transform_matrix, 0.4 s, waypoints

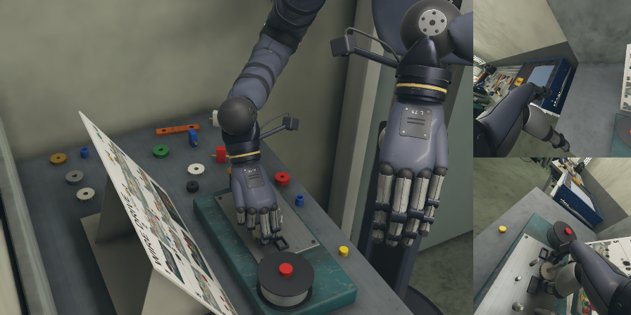R 307 -279 950, 0 0 -100, 84 54 0, 41, tips 15 19 124, 24 75 125, 6 75 125, -10 41 61, -22 40 57. L 503 -78 1239, 0 0 -100, -100 0 0, 96, tips 15 12 123, 21 -106 124, 4 -106 125, -13 -107 122, -28 -104 102. Camera 1074 -125 1739, -76 -20 -62, -26 97 0
right matrix: -0.544 0.839 0.001 0.307 0.839 0.544 0.003 -0.279 0.002 0.002 -1.000 0.950; gripper: 0.041; thumb: 0.015 0.019 0.124; index: 0.024 0.075 0.125; middle: 0.006 0.075 0.125; ring: -0.010 0.041 0.061; little: -0.022 0.040 0.057
left matrix: 0.000 -1.000 0.000 0.503 -1.000 0.000 0.000 -0.078 0.000 0.000 -1.000 1.239; gripper: 0.096; thumb: 0.015 0.012 0.123; index: 0.021 -0.106 0.124; middle: 0.004 -0.106 0.125; ring: -0.013 -0.107 0.122; little: -0.028 -0.104 0.102

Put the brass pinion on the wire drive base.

right matrix: -0.544 0.839 0.001 0.307 0.839 0.544 0.003 -0.278 0.002 0.003 -1.000 0.957; gripper: 0.042; ring: -0.010 0.040 0.064; little: -0.022 0.040 0.059
